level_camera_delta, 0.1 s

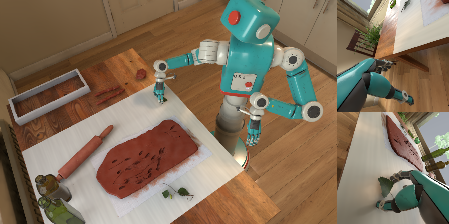R -88 954 789, 0 100 -2, -15 -2 -99, 46, tips 10 3 82, 16 59 83, 4 59 83, -6 27 43, -14 25 39. L 283 907 525, 0 100 0, 20 0 98, 63, tips 10 8 81, 14 -69 82, 3 -70 83, -8 -70 80, -19 -69 68. Camera 965, -5 80 59, 100 6 0

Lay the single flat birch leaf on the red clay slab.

R500500500500500500497t500502500i500498500m500498500r500500500l500500500 L500500500500500500500
